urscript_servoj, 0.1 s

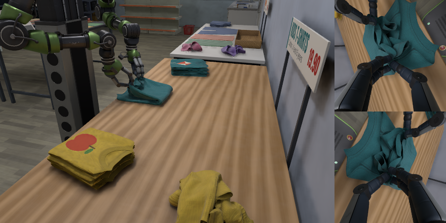R joints -50 -38 125 3 -85 9, 234 -47 84, 48 46 -75, 59 46 66, 0, tips 0 -9 145, 12 3 147, -12 4 146. L joints -39 -41 127 3 -84 -2, 235 76 84, 47 -46 -75, -59 47 -66, 0, tips 0 8 145, 12 -5 147, -12 -3 146. Torso joints 728. Base. Camera 727 -1086 504, -25 86 -45, 96 28 0
servoj([-0.8658, -0.6677, 2.1901, 0.0454, -1.4900, 0.1605]) # right
rq_move(255) # right
set_thumb([0.000, -0.009, 0.145]) # right
set_index([0.012, 0.003, 0.147]) # right
set_middle([-0.012, 0.004, 0.146]) # right
servoj([-0.6845, -0.7209, 2.2114, 0.0511, -1.4728, -0.0326]) # left
rq_move(255) # left
set_thumb([0.000, 0.008, 0.145]) # left
set_index([0.012, -0.005, 0.147]) # left
set_middle([-0.012, -0.003, 0.146]) # left
set_torso([0.728])
set_base([0.000, 0.000, 0.0000])

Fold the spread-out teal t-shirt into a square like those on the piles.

servoj([-1.1147, -0.6376, 2.1146, -0.0105, -1.5730, 0.3182]) # right
set_thumb([0.000, 0.008, 0.137]) # right
set_index([0.012, -0.010, 0.141]) # right
set_middle([-0.012, -0.008, 0.141]) # right
servoj([-0.9808, -0.7021, 2.1379, -0.0188, -1.5331, 0.1757]) # left
set_thumb([0.000, -0.008, 0.137]) # left
set_index([0.012, 0.010, 0.140]) # left
set_middle([-0.012, 0.008, 0.141]) # left
set_base([0.000, 0.000, 0.0001])
